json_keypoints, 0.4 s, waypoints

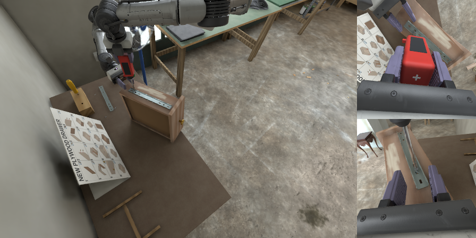R 523 -124 1079, 31 94 -16, 95 -31 -1, 40. L 531 -88 1251, -15 -3 -99, -46 89 4, 42. Base. Camera 964 337 1700, -50 -19 -85, -43 90 5
{"right": {"points": [486.1, -236.1, 1098.1, 494.4, -114.2, 1079.0, 551.2, -132.8, 1078.2]}, "left": {"points": [548.5, -84.2, 1369.6, 516.6, -60.6, 1252.2, 544.9, -115.6, 1249.8]}, "base": [0.0, 0.0, 0.000]}

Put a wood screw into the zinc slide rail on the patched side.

{"right": {"points": [486.3, -236.1, 1098.1, 494.6, -114.2, 1079.0, 551.4, -132.8, 1078.2]}, "left": {"points": [548.9, -83.2, 1366.8, 519.2, -63.9, 1249.2, 543.0, -110.2, 1247.1]}, "base": [-0.1, 0.0, 0.000]}
